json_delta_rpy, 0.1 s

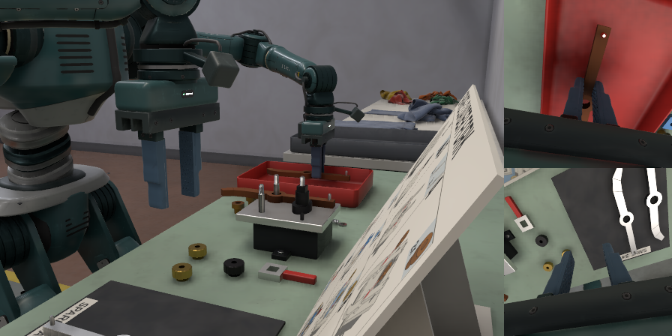R 454 -267 152, -1 0 -100, -16 -99 0, 41. L 453 318 35, 0 0 -100, -1 -100 0, 13. Base. Camera 727 -672 294, -40 89 -24, 91 40 -2

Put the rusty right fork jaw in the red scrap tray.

{"left": {"position": {"x": 0.0, "y": -0.3, "z": -5.2}, "grip": 0.00}}
